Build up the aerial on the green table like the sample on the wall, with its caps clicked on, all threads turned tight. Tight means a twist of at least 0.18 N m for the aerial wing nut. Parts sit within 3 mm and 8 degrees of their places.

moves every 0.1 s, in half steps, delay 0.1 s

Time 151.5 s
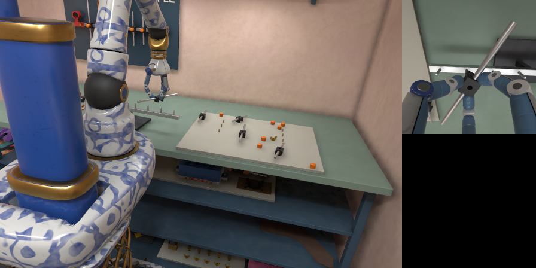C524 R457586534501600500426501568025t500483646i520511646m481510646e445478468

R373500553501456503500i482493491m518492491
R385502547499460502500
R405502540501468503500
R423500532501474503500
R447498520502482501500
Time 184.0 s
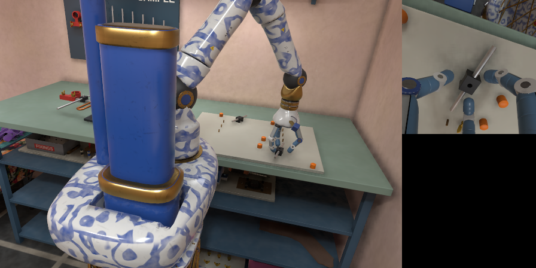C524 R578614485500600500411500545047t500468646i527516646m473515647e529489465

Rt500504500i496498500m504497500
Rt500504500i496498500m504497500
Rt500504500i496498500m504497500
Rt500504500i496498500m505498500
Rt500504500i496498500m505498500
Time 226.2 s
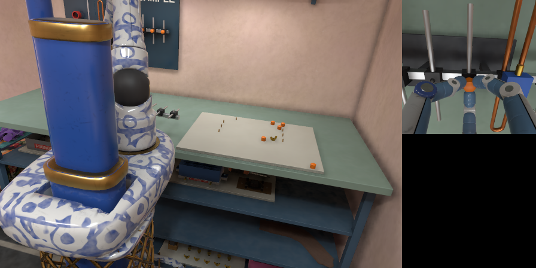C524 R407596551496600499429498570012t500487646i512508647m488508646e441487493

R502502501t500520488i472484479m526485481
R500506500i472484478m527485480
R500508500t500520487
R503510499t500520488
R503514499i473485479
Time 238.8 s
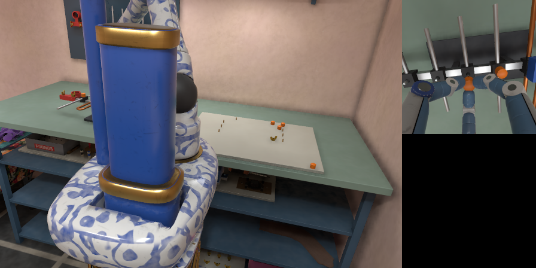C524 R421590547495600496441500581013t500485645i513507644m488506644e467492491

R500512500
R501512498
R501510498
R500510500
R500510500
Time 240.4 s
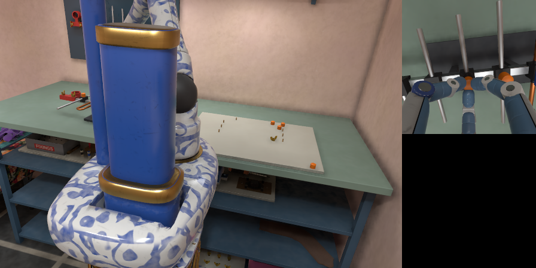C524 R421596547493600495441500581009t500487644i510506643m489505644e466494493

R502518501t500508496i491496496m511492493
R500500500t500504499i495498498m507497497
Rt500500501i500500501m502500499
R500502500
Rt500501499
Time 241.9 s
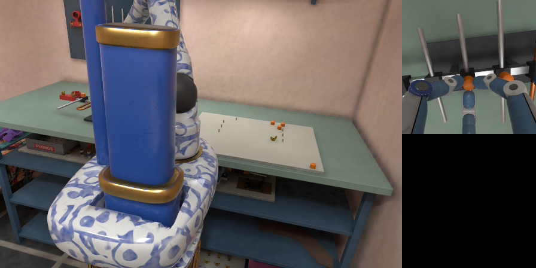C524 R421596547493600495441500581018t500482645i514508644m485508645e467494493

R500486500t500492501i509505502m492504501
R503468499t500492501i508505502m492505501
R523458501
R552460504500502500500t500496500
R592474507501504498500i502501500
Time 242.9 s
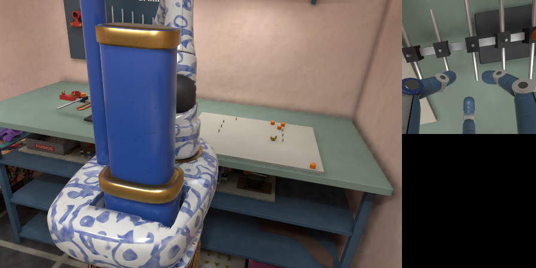C524 R457587549494600496444500583043t500470646i526515646m474515646e482486485

R652500509
R652500509501504496500
R650504508501504496500
R647510509501504496500
R647518509501506496500
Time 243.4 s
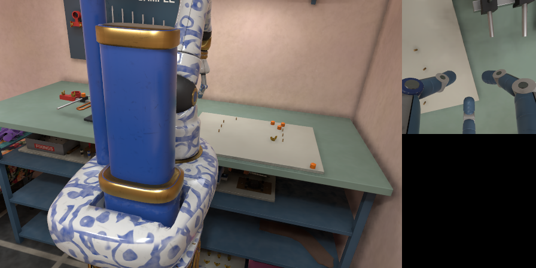C524 R498587552496600497448500585043t500470646i526515646m474515646e496485483

R647526509
R649530510501504496500
R647534509501506496500
R645534508503506497500
R647534509503504497500
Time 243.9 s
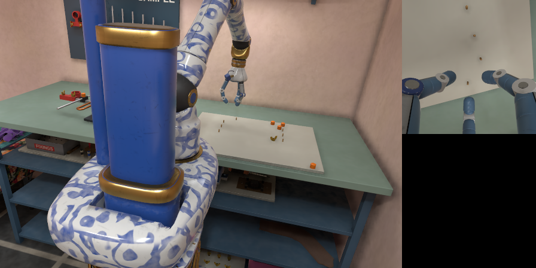C524 R543595554498600498452501588044t500470646i526515646m474515646e513495489

R643536509503504497500
R638536510503504497500
R621530509503504497500
R596524508503504497500
R564516506
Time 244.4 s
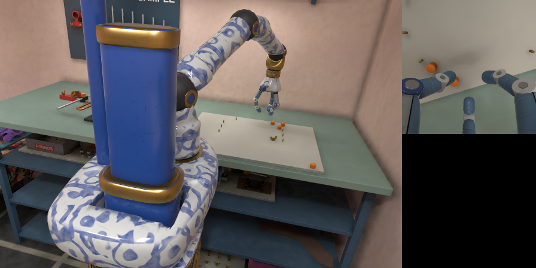C524 R580603556499600499455500589044t500470646i526515646m474515646e533514495

R541510506501502496500
R520504504
hold
R499500502
hold
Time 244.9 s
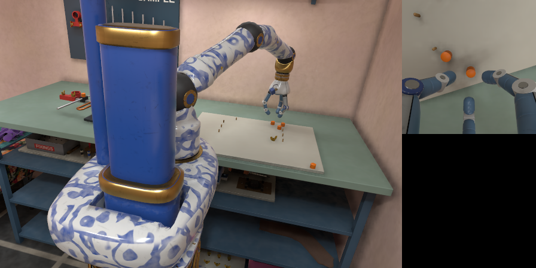C524 R588605556500600500456500590044t500470646i526515646m474515646e538523496

Rt500501500i499499500m501499500
R497510501t500504500i496498500m504498500
R497522501
R498534499t500504500i496498500m504498500
R498540499t500504500i496498500m504498500
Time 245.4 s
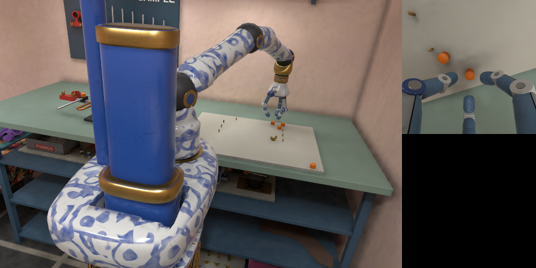C524 R588609557500600500456500590036t500474646i523513646m477513646e538524497

R500534500t500504500i496498500m504497500
R500524500t500502499i497498499m503498499
R500512500t500501500i499500500m501499500
Rt500502500i498499499m503499499
Rt500506498i493496497m507496497
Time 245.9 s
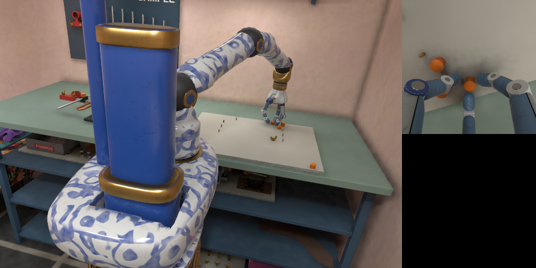C524 R588616557500600500456500590028t500478646i519511646m481511646e539527498

Rt500500501i500500501m500500501
Rt500501500i499499500m501499500
Rt500501501i501500502m499500502
Rt500508501i497498501m503498501
Rt500504501
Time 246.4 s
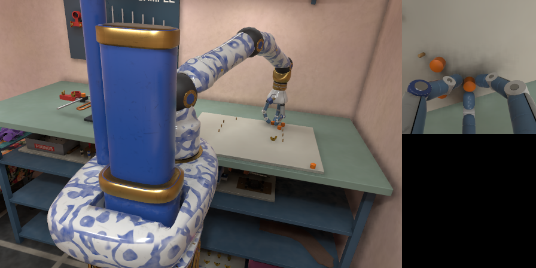C524 R588616557500600500456500590021t500481646i516509646m484509646e539527497

Rt500505500i496498500m504498500
Rt500502500i495497500m505497500
Rt500505498i495497497m505497497
Rt500509496i490494494m510494494
Rt500512494i486492491m514492491
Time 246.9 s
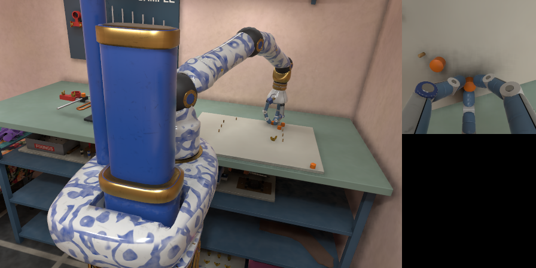C524 R588615557500600500456500590014t500486647i514508647m487507647e539527498

hold
hold
R500482500
R498462499
R489430500
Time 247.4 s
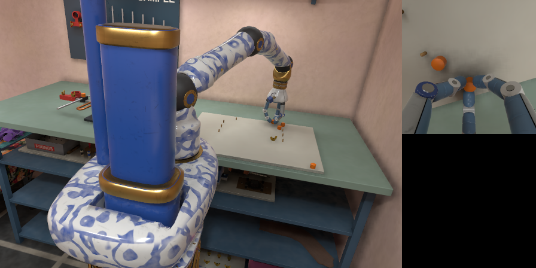C524 R588613557500600500456500590012t500487647i513507646m487507646e538527497

R475406499500498500500
R439400495500496500500
R403414489499496502500
R378438488499494502500
R363464488497492501500
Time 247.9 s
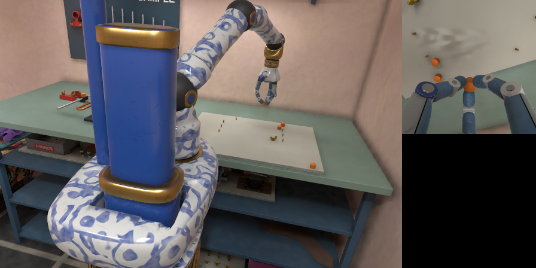C524 R571590555501600501454500589012t500487647i513507646m487507646e529508492

R354484487497494501500
R351494486499494502500
R353496485499492502500
R355498485497492501500
R353500486497492501500
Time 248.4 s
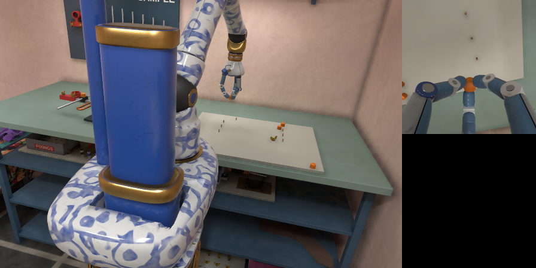C524 R532587552501600501448500585012t500487647i513507646m487507646e509489484

R353500486497494501500
R355500485499494502500
R355500485499492502500
R354500487499492502500
R354500487499492502500
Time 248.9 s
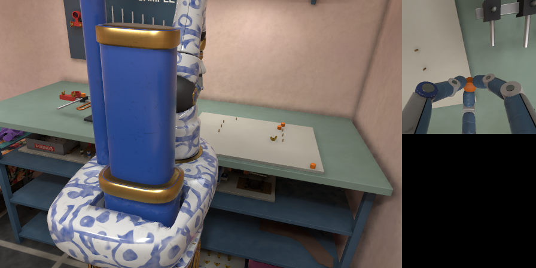C524 R496587549501600501443500582012t500487647i513507646m487507646e494483479

R357500486497492501500
R356498488499492502500
R361500488499494502500
R371500488500494500500
R396500491500494500500
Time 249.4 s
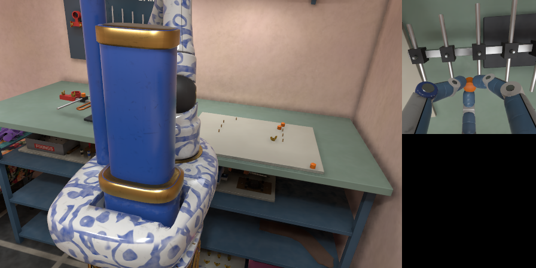C524 R453587545501600500437501578012t500487647i513507646m487507646e481483481

R419500492
R442500494501498503500
R460500497501498503500
R481500499
Ri487494493
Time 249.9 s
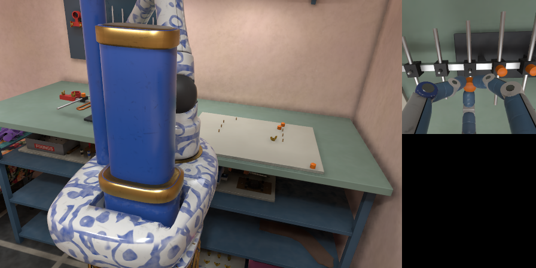C524 R435587543500600500435500576012t500487647i513507646m487507646e473486483

hold
hold
hold
R501504498
R501508498501500498500
R501510498
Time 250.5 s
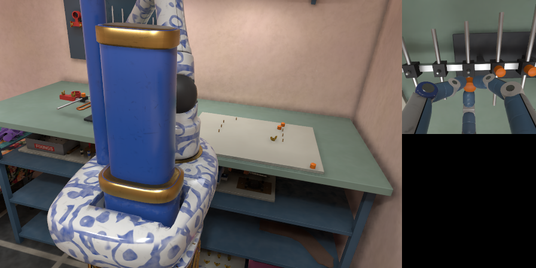C524 R435588543500600500435500576012t500487647i513508646m487507646e473486484

R501510496503500499500
R501510496503500499500
R501510496
R501512496501500498500
R501512498
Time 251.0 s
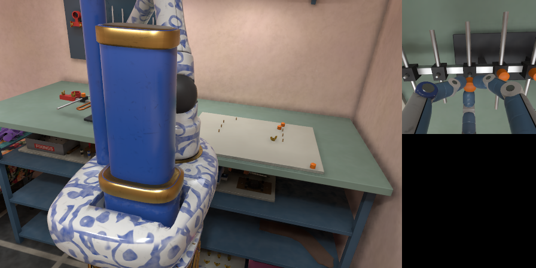C524 R435591543501600502435499576012t500487647i513508646m487507646e472486484

R500510500
R500510500
R501510498
R501510498
R500510500
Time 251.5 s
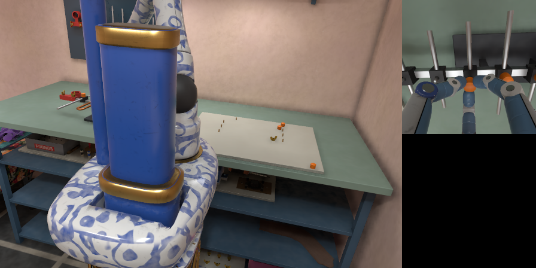C524 R435594542502600502435500576012t500487647i513508646m487507646e471487485

R500510500
hold
hold
hold
Rt500516491i481489488m519489488
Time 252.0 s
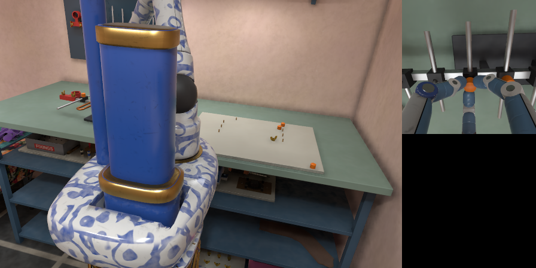C524 R435596542502600502435500576012t500487646i513508646m487507646e471488486

R500502500t500522486i474485480m527485480
R500504500i473484480
R500506500m527485479
R500508500
R500510500
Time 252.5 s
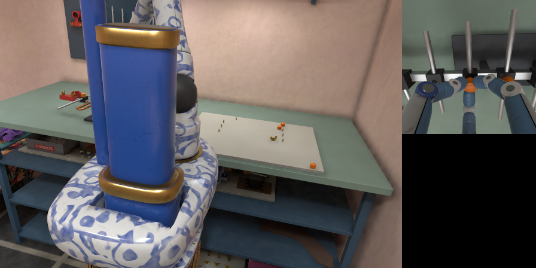C524 R435597542502600502435500576011t500489646i513507646m488507646e471488486

R500512500
hold
hold
R500504500t500517491i477488486m522488486
R500498500t500507497i491495496m509495496
Rt500499500i500501500m500500501
